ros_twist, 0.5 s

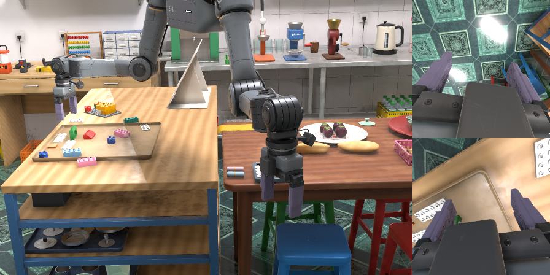R 368 -575 921, 0 -1 -100, -70 -71 1, 94. L 203 737 1000, 0 0 -100, 0 -100 0, 94. Base. Camera 852 1653 1527, -43 -85 -31, -89 46 -3

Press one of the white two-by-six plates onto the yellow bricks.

right_twist: {linear: {x: 0.059, y: 0.229, z: 0.005}, angular: {x: 0.00, y: 0.00, z: 0.33}}
right_gripper: {position: 0.094}
left_twist: {linear: {x: 0.000, y: 0.000, z: 0.000}, angular: {x: 0.00, y: 0.00, z: 0.00}}
left_gripper: {position: 0.094}
cmd_vel: {linear: {x: 0.000, y: 0.000}, angular: {z: 0.000}}
